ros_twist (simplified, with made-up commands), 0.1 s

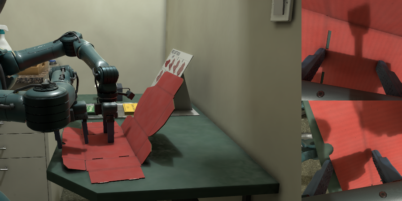R 355 -30 831, 11 1 -99, 99 12 11, 70. L 464 78 815, 1 0 -100, 15 -99 0, 92. Base. Camera 467 -985 1185, 13 96 -23, 99 -13 1

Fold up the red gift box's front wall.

right_twist: {linear: {x: 0.035, y: 0.004, z: 0.099}, angular: {x: 0.10, y: -0.58, z: 0.03}}
right_gripper: {position: 0.069}
left_twist: {linear: {x: 0.000, y: 0.000, z: 0.000}, angular: {x: 0.00, y: 0.00, z: 0.00}}
left_gripper: {position: 0.092}
cmd_vel: {linear: {x: 0.000, y: 0.000}, angular: {z: 0.00}}
